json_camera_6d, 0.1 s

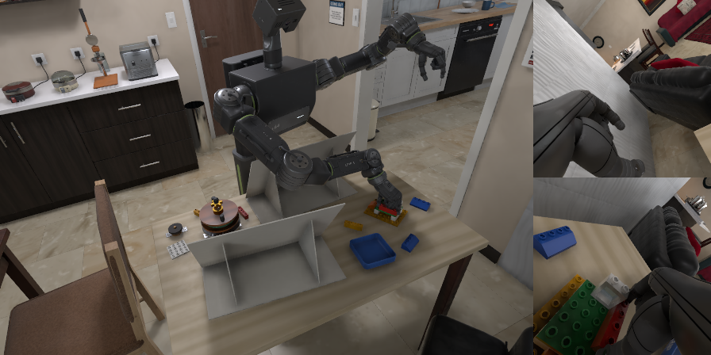R 436 109 1122, 9 82 57, 75 32 -58, 41, tips 12 2 105, 13 74 107, 5 37 53, -8 36 47, -18 35 42. L 549 -333 1037, 28 91 31, -54 -12 83, 27, tips 13 -12 104, 12 -66 105, 5 -36 62, -9 -34 56, -18 -33 50. Base. Camera 817, -8 -82 -57
{"right": {"position": [0.436, 0.109, 1.122], "rotation": [0.657, -0.477, 0.584, 0.749, 0.323, -0.578], "gripper": 0.041, "thumb": [0.012, 0.002, 0.105], "index": [0.013, 0.074, 0.107], "middle": [0.005, 0.037, 0.053], "ring": [-0.008, 0.036, 0.047], "little": [-0.018, 0.035, 0.042]}, "left": {"position": [0.549, -0.333, 1.037], "rotation": [-0.794, 0.402, -0.456, -0.538, -0.117, 0.835], "gripper": 0.027, "thumb": [0.013, -0.012, 0.104], "index": [0.012, -0.066, 0.105], "middle": [0.005, -0.036, 0.062], "ring": [-0.009, -0.034, 0.056], "little": [-0.018, -0.033, 0.050]}, "base": [0.000, 0.000, 0.000]}

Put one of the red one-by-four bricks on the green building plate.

{"right": {"position": [0.436, 0.109, 1.122], "rotation": [0.657, -0.475, 0.586, 0.749, 0.325, -0.577], "gripper": 0.026, "thumb": [0.013, 0.016, 0.105], "index": [0.013, 0.066, 0.108], "middle": [0.005, 0.037, 0.053], "ring": [-0.008, 0.037, 0.046], "little": [-0.018, 0.035, 0.042]}, "left": {"position": [0.549, -0.334, 1.036], "rotation": [-0.794, 0.403, -0.455, -0.537, -0.116, 0.835], "gripper": 0.027, "thumb": [0.013, -0.012, 0.104], "index": [0.012, -0.066, 0.105], "middle": [0.005, -0.036, 0.062], "ring": [-0.009, -0.034, 0.055], "little": [-0.018, -0.033, 0.049]}, "base": [0.000, 0.000, -0.001]}
